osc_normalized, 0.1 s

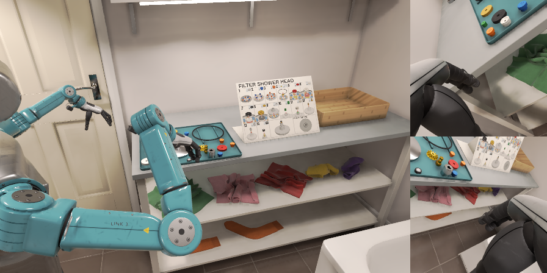R 523 -215 990, 0 0 -100, 100 0 0, 96, tips 15 -12 123, 21 106 124, 4 106 125. L 597 532 865, 0 0 -100, -93 36 0, 96, tips 15 12 123, 23 -106 124, 6 -106 125. Base. Camera 75 -768 1465, 63 62 -47, 69 -72 -3

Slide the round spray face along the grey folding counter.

[0.000, 0.000, 0.000, 0.000, 0.000, 0.000, -1.00, 0.000, 0.000, 0.000, 0.000, 0.000, 0.000, 0.000, 0.000, 0.000, 0.000, 0.000, 0.000, 0.000, 0.000, 0.000, -1.00, 0.000, 0.000, 0.000, 0.000, 0.000, 0.000, 0.000, 0.000, 0.000, 0.100, -0.039, -0.007]
